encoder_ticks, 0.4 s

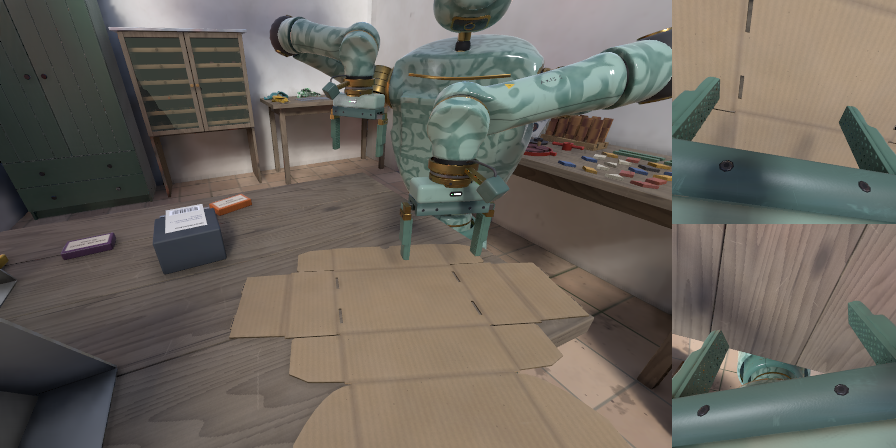R joints 139 37 -106 122 143 -97 108, 436 -135 176, 0 -1 -100, 1 -100 1, 110. L joints 121 23 -112 80 130 -92 119, 618 141 82, 4 4 -100, 62 -79 -1, 110. Torso joints 170. Base. Camera 1064 240 365, -72 -50 -48, -57 82 -1
3632,2472,837,3435,3676,939,3278,110,3427,2313,778,2964,3525,997,3406,110,170,0,0,2048

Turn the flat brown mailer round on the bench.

3632,2472,837,3435,3676,939,3278,110,3334,2292,773,2872,3422,1062,3338,110,170,0,0,2048
